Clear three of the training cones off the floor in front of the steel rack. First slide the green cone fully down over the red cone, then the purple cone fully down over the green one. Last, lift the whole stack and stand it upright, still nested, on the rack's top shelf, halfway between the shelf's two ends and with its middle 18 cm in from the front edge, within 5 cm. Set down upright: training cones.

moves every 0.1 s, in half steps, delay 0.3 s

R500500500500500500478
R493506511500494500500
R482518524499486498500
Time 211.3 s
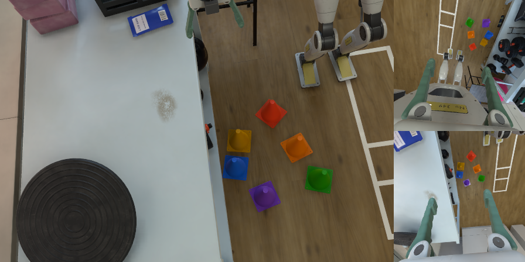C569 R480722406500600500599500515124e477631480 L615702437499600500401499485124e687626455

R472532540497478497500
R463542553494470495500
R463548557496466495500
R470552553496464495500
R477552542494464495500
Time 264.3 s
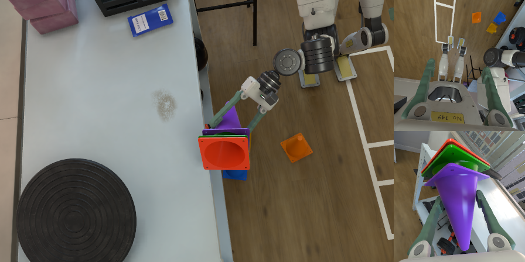C569 R481758344432539438432434532086e563783426 L617739421495596527401499485124e685652442

R428456561e515404445
R428466567e505396446
R430476573e493390450
R434482578e482380453
R436490580e468372457
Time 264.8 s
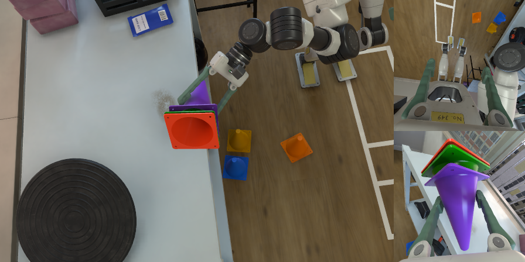C569 R461742356433539437432434532086e569759410 L617739421495596527401499485124e685652442

R439498581e452364464
R443506582e429380471
R445510583e399398482
R450514577e388408494
R456516569e392390507
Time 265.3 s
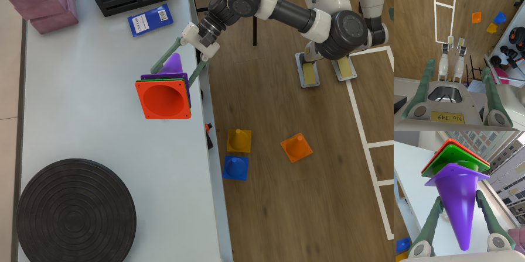C569 R443738378432538437432434533086e561726398 L617739421495596527401499485124e685651442

R461518566e395370527
R462524568504500501500e388366544
R460532577510500499500e378380561 L502500501
R461540578516500499500e390402566 L500496500500500500500
R463554578525500499500e413428564
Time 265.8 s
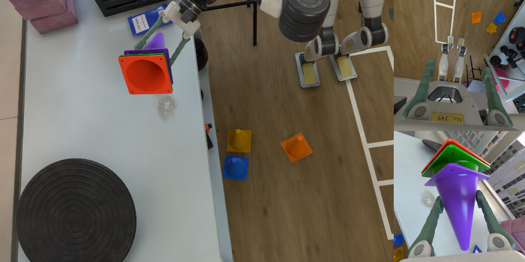C569 R431742397432538438433434533086e533696398 L617739421495596527401499485124e685651442

R467556566529500498500e445468539
R476556553529500498500e473514506
R484552538523500499500e488536487
R490546524517502501500e495538485
R496536514
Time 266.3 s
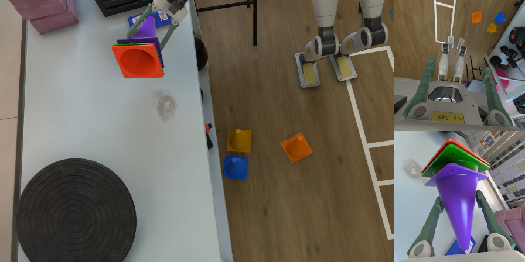C569 R420755419432549445432430521086e505673414 L617739421495596527401499485124e685652442

R498524507504500501500
R499512502502500499500
hold
R502500499
hold
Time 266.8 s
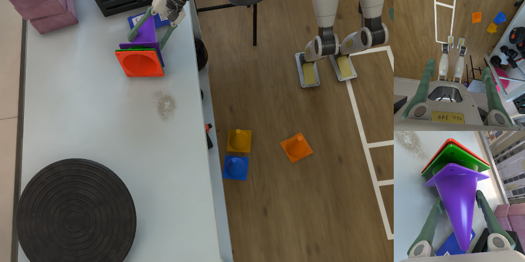C569 R417767425432556452432427512086e502681412 L617739421495596527401499485124e685652442

hold
R499496498506500500500
R500492494515500500500
R501486489521500500500
R502482487527500500500
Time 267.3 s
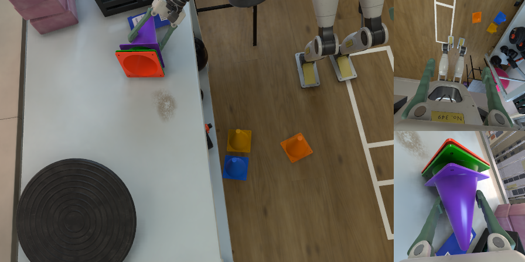C569 R417767425432556452432428512086e503682411 L618739421495596527401499485124e685652442

R501480483531500499500
R501480481534500500500
R499480482534500500500
R498482480534500500500
R499484477534500500500
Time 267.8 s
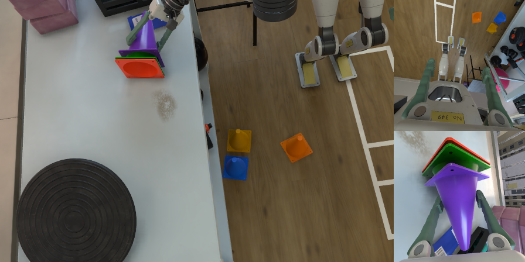C569 R417764422433565465431427496086e520687403 L618739421495596527401499485124e685652442

R501484477532502501500e547524490
R499484475532502501500
R499488475533500499500
R498490473533500499500
R498492473534500500500
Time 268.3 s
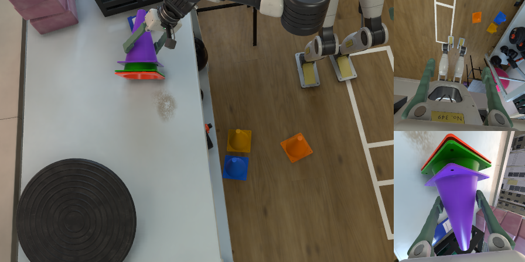C569 R417759416433573487431432473086e537695398 L618739421495596527401499485124e685651442

R500494473534498500500
R501496475532500501500
R499498475531500499500
R496500474533500499500
R496500474533500499500
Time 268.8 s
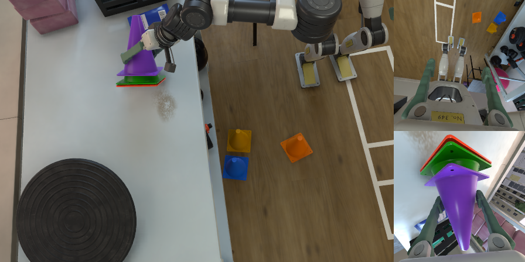C569 R417756409434574511431445453086e542702396 L618739421495596527401499485124e685652442

R498502473531498499510
R498504473531498499503
R498506473534500500500
R498508473534500500500
R498510473531500499500
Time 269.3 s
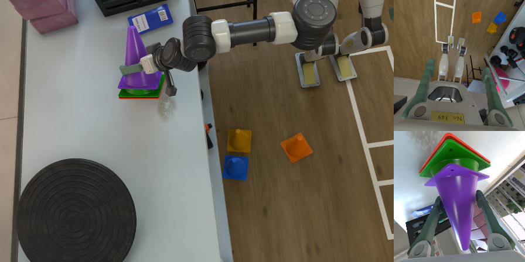C569 R416756401434568533430463439086e540709396 L617739421495596527401499485124e685652442

R499514475531500499500
R499518475531500499500
R499522477527500498500
R498524480522498498500
R498522486518498499500
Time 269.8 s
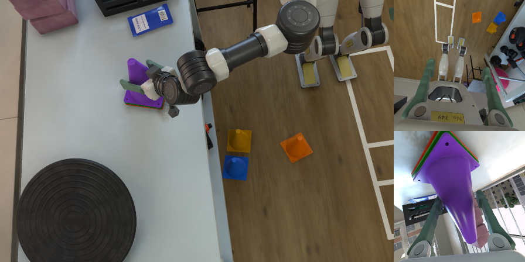C569 R416758395435556551430482431089e531713396 L618739421495596527401499485124e685652442

R499518490513500500500
R498518494
R499518498500500500500
hold
hold
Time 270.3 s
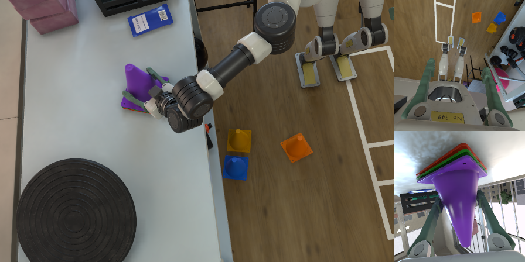C569 R416763390435541564430500428089e519716399 L618739421495596527401499485124e685652442

R499514498
hold
R499512498499500498534
R499508498
R501504498
R508486491
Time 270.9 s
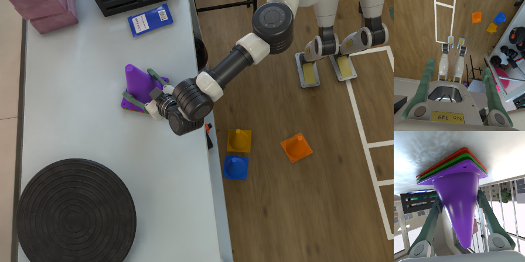C569 R416764389435540564430500429090e518716399 L618739421495596527401499485124e685652442

R520466482
R533448471
R541438463
R542434458
R540438459
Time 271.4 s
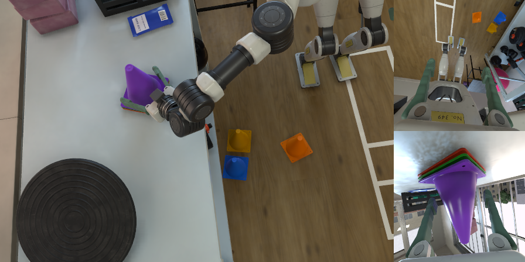C569 R418761387435541564430500429124e519714399 L617739421495596527401499485124e685652442

R534446467
R526460476500500500500
R513478488
R503494497
hold
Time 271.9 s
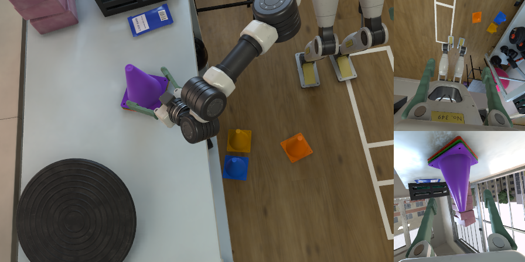C569 R429744377435541564430500428124e520701399 L618739421495596527401499485124e685652442

hold
R500500500
hold
hold
hold
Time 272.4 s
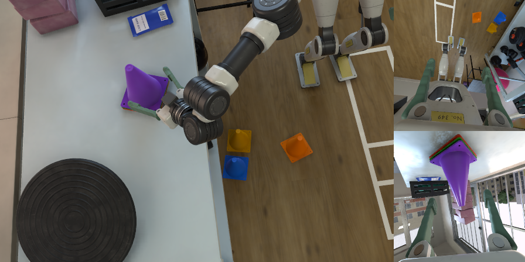C569 R431742375435541564430500428124e520699400 L618739421495596527401499485124e685652442

hold
hold
hold
hold
hold
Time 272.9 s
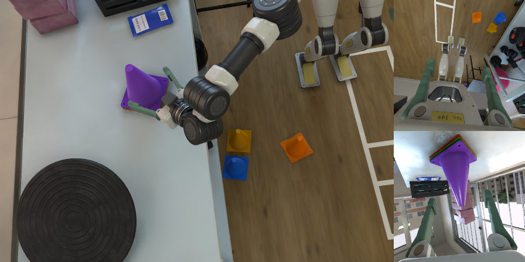C569 R431742375435541564430500428124e520699400 L618739421495596527401499485124e685652442

hold
hold
hold
hold
hold
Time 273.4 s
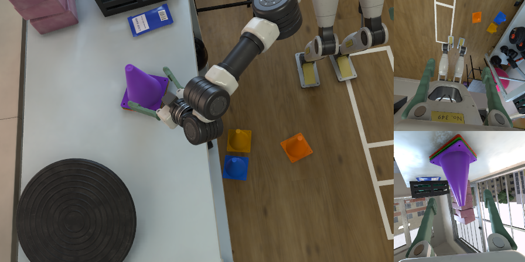C569 R431742375435541564430500428124e520699400 L618739421495596527401499485124e685652442

done
